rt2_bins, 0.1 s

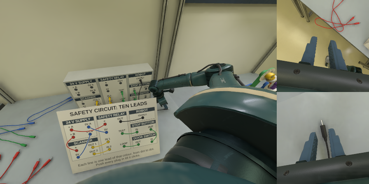R 338 -522 45, -26 -40 -88, -85 53 1, 24. L 325 417 367, 46 1 -89, 1 -100 0, 25. Base. Head -41 40. Camera 94 -55 585, 58 -50 -64, -65 -76 0

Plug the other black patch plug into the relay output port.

0 127 127 122 128 128 128 199 128 128 128 128 128 128 198 128 128 128 128 128
